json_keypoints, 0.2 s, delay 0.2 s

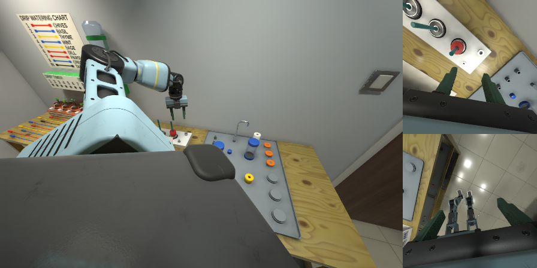R 325 -168 348, 1 0 -100, 0 -100 0, 110. L 265 736 190, 0 0 -100, 98 -20 0, 52. Base. Head 66 39. Camera 115 78 607, 32 71 -63, 91 -41 0
{"right": {"points": [324.0, -167.7, 468.3, 324.7, -102.6, 348.3, 324.7, -232.6, 348.3]}, "left": {"points": [264.4, 736.6, 310.2, 300.0, 728.9, 190.2, 229.1, 743.7, 190.2]}, "base": [0.0, 0.0, 0.000], "head": [1.152, 0.686]}

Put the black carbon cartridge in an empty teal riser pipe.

{"right": {"points": [324.6, -168.2, 468.2, 325.2, -102.9, 348.3, 325.1, -232.9, 348.0]}, "left": {"points": [264.8, 736.3, 310.3, 300.2, 728.9, 190.3, 229.3, 743.7, 190.3]}, "base": [40.5, -39.8, -0.014]}
